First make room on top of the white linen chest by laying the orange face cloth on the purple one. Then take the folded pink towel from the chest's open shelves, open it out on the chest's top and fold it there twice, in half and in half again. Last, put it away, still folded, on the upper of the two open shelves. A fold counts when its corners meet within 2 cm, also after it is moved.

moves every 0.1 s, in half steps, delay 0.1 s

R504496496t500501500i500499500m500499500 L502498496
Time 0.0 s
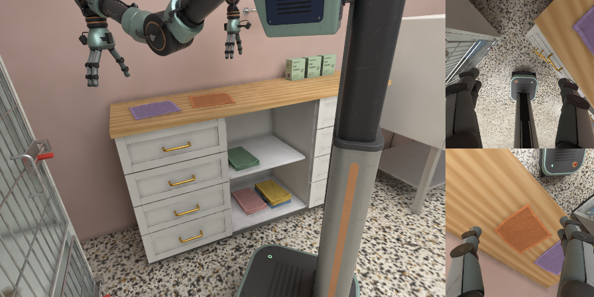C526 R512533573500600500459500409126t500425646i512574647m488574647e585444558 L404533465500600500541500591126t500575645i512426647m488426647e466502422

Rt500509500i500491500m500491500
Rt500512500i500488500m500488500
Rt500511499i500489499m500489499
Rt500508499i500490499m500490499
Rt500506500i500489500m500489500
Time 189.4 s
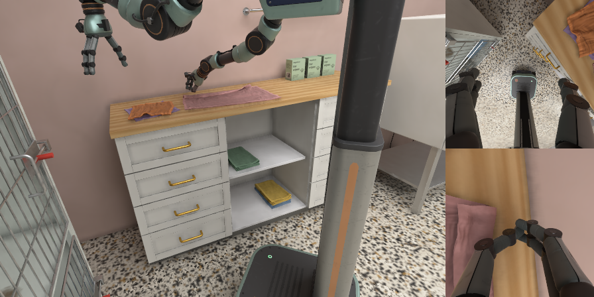C526 R448577610445560558483424563000t500495642i512505646m488504645e537517526 L404524465500600500541500591126t500575645i512426647m488426647e466493422

R515474458482502488500t500476502i500521501m500523502
R519472448478504484500t500488501
R521470438474504481500t500496500i500505499m500506500
R523476437474504479500i500501500m500501500
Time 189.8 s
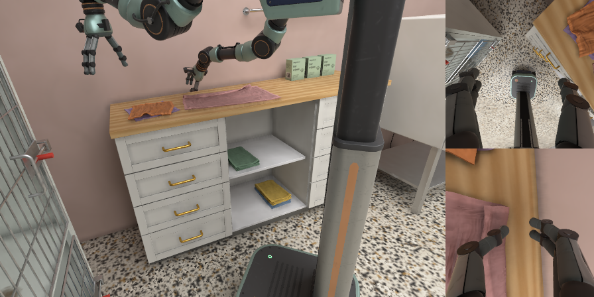C526 R452573600454574549477437574035t500473645i512525647m488525647e543521525 L404524465500600500541500591126t500575645i512426647m488426647e466493422

R523482437474506479500t500501500
R523490435473506477500i500499500m500499500
R523494435473506477500t500502501
R523496435473506477500
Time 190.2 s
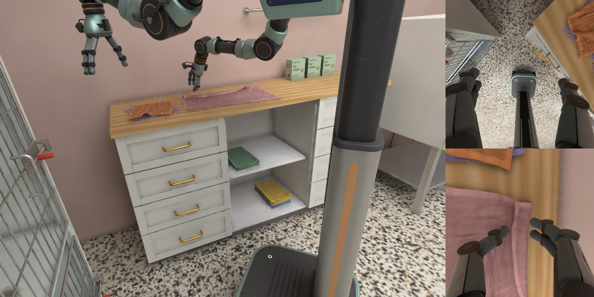C526 R457571586469589535471457585033t500474645i512525647m488525647e543521523 L404524465500600500541500591126t500575645i512426647m488426647e466492422

R525498435473506477500m500499500
R525500435475506477500i500499500
R525502435475508477500t500501500m500499499
R525504439476508479500
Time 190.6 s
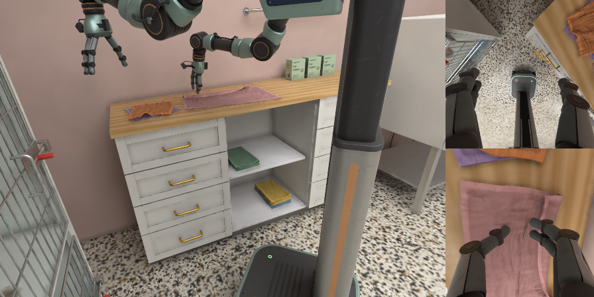C526 R463571572486597518471479593031t500475646i512524647m488524647e540522521 L404524465500600500541500591126t500575645i512426647m488426647e466492422

R523504445478506482500
R519504458484504486500
R513502472490502490500
R508502484494502494500
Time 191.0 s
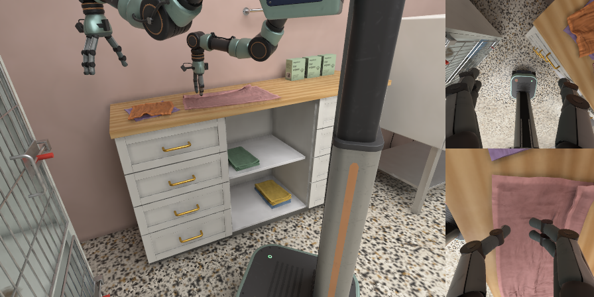C526 R467573563497600506472494596030t500476645i512524647m488523646e538522519 L404524465500600500541500591126t500575645i512426647m488426647e466493422

hold
hold
hold
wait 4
R512502498498504500500
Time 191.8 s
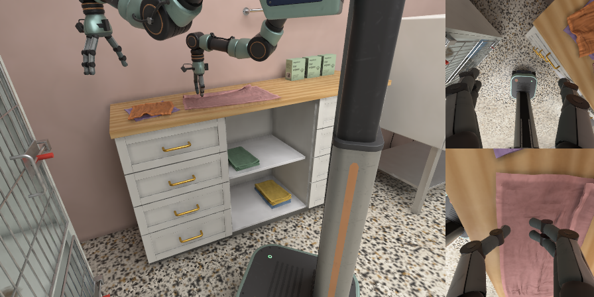C526 R467573563498600505473495596030t500476645i512524647m488523646e538522519 L404524465500600500541500591126t500575645i512426647m488426647e466493422

R524508499496508500500
R540522497494512498500
R550536497494514498500
R536540497496510498500
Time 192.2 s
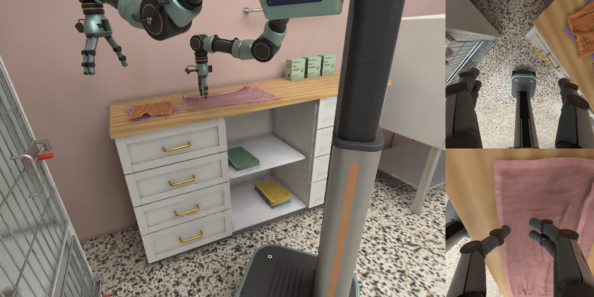C526 R476579562499600501481499598030t500476645i512524647m488523646e544523521 L404524465500600500541500591126t500575645i512426647m488426647e466493422

R518538496
R504532496
R502528492
R506516478500494500500
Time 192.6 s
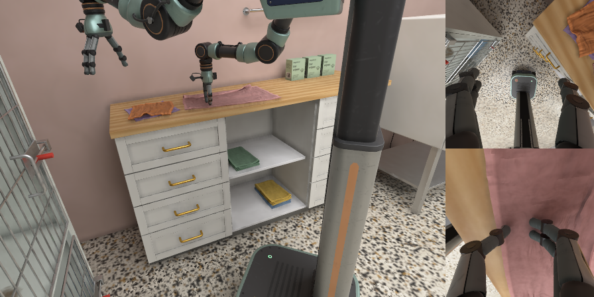C526 R477586562500600501482499598030t500476645i512524647m488523646e545524520 L404524465500600500541500591126t500575645i512426647m488426647e466492422

R515504462500490500500
R519502454498488500500m500499500
R519502452498486500500i500499499
R517502452498486500500t500499500
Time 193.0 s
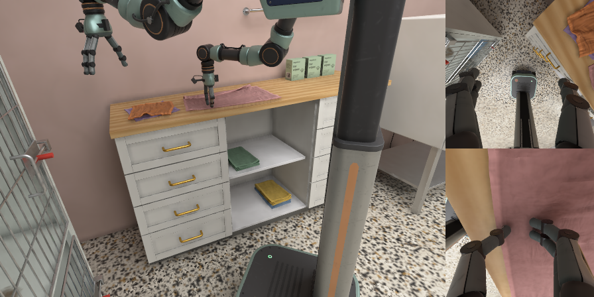C526 R480586554499600500474499597030t500477645i512524647m488523646e550528515 L404524465500600500541500591126t500575645i512426647m488426647e466492422

R517500454500486500500
R517498456500488498500i500499500
R515494458500490498500m500499501
R511480474498492500500
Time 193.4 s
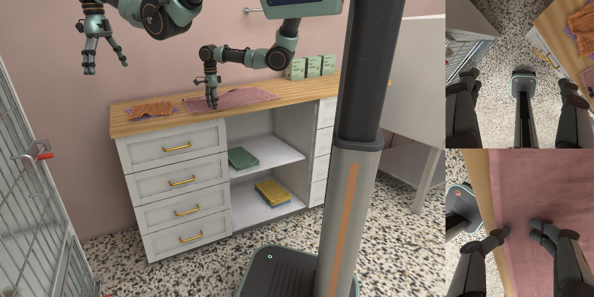C526 R483586546500600501466499594030t500476645i512523646m488523647e555531510 L404524465500600500541500591126t500575645i512426647m488426647e466492422

R504462490
R504454502500500500500
R508452512504500500500
R521454536510498500500m500500499
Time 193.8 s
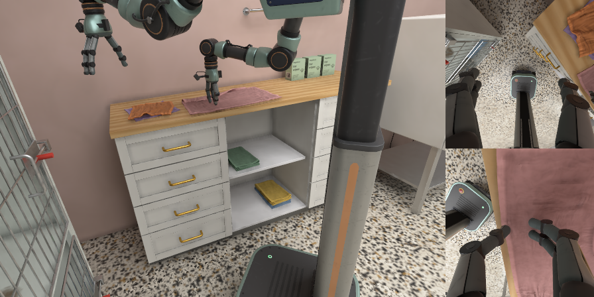C526 R484577546499600501464498593030t500476645i512522646m488522647e556531512 L404524465500600500541500591126t500575645i512426647m488426647e466492422

R535462561516496502500i500501500
R544470579520496502500
R548478587522496502500m500501500
R548484591524496503500
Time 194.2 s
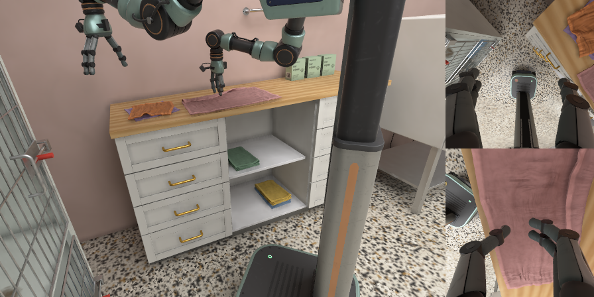C526 R492571563497599515462485591030t500476645i512523646m488522646e566526522 L404524465500600500541500591126t500575645i512426647m488426647e466492422

R546490587524496505500
R548492587524496503500
R548492587524496503500
R542494579522496502500
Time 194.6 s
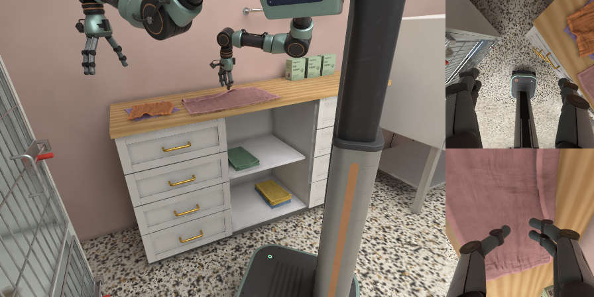C526 R503569585494594534459467585030t500476645i512523646m488523646e578519532 L404524465500600500541500591126t500575645i512426647m488426647e466492422

R538496571520496502500
R529498551516498502500
R519498530510498500500
R510498512
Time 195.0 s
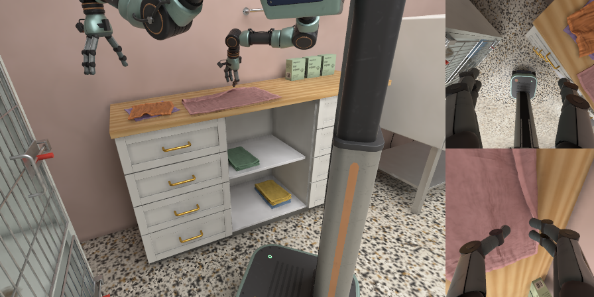C526 R508570595493591542458459581030t500476645i512523646m488523646e584514536 L404524465500600500541500591126t500575645i512426647m488426647e466492422

R502496502502500500500
hold
hold
hold
hold
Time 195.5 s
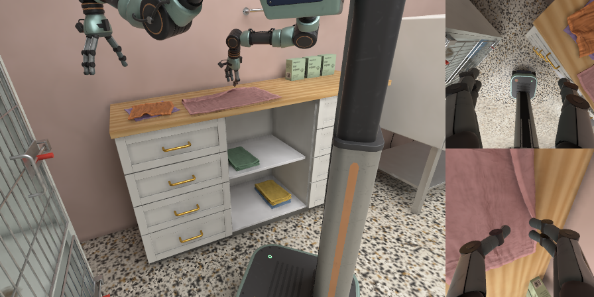C526 R508569596493590543458459581030t500476645i512523646m488523646e585513537 L404524465500600500541500591126t500575645i512426647m488426647e466492422

R510498506
R522498518502498500500
R537502539504494502500
R547510557506492502500
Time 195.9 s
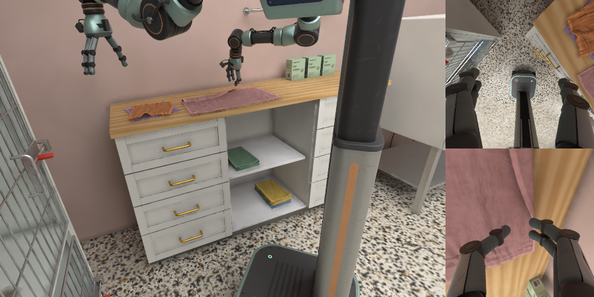C526 R513570602491589544456457579030t500476645i512523646m488523646e588509539 L404524465500600500541500591126t500575645i512426647m488426647e466492422

R542522571506490504500
R528532573504490504500
R511538558502490504500
R491540538500490504500
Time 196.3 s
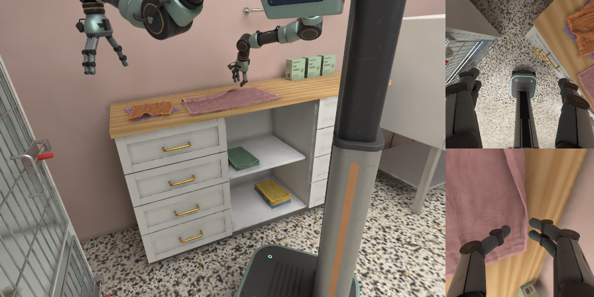C526 R518577615486588545452454575030t500476645i512523646m488523646e588507541 L404524465500600500541500591126t500575645i512426647m488426647e466492422

R475532527500490504500
R464520521500490504500
R456508513500490504500
R452500505500490504500
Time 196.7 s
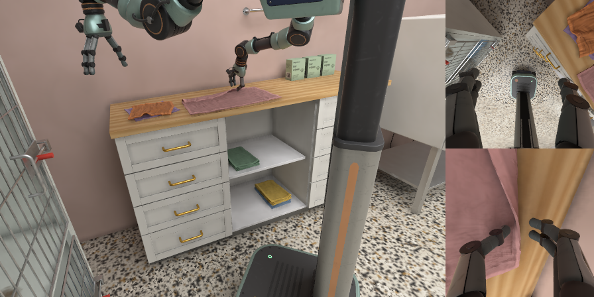C526 R509583621479588543447453571030t500476645i512523646m488523646e577512540 L404524465500600500541500591126t500575645i512426647m488426647e466492422

R448496499500488504500
R446496491500488504500
R444496485498488502500
R444494481498488502500
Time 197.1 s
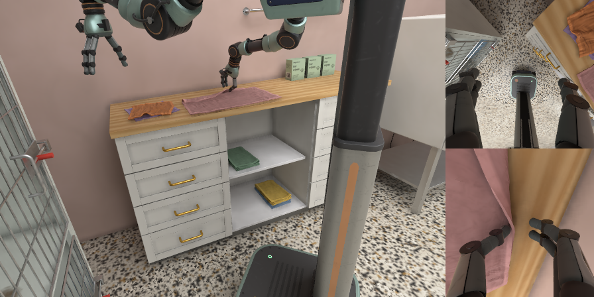C526 R497582619474588539442453567030t500476645i512523646m488523646e567514539 L404524465500600500541500591126t500575645i512426647m488426647e466492422

R444494479500488502500
R445496477500488502500
R445496477500488502500
R445496475498490502500
